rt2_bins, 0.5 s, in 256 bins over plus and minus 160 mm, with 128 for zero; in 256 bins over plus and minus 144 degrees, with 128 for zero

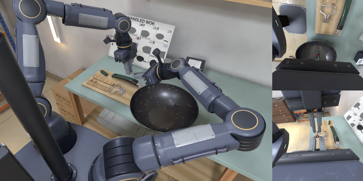R 448 -18 207, 0 87 -49, 100 0 -1, 10. L 447 27 217, -1 -15 -99, 100 0 -1, 8. Base. Camera -153 -374 746, 63 38 -67, 52 -85 0

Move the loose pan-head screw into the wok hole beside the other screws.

0 128 132 131 128 128 128 236 128 128 128 128 128 128 238 128 128 128
